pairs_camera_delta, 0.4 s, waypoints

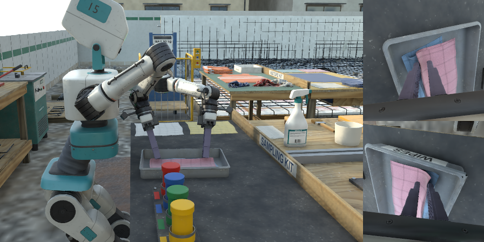R -98 141 1572, 29 95 -12, -5 14 99, 18. L 98 139 1586, -9 99 -14, 5 -14 -99, 18. Base. Camera 558, 0 -97 -24

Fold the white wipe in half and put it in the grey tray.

R: position x=-5 y=-111 z=+14 rotation rx=+10.0 ry=-1.1 rz=+1.5 | L: position x=-6 y=-113 z=+17 rotation rx=+10.3 ry=-1.6 rz=+1.2 | base forward=+0 left=+0 turn_left=+0.0
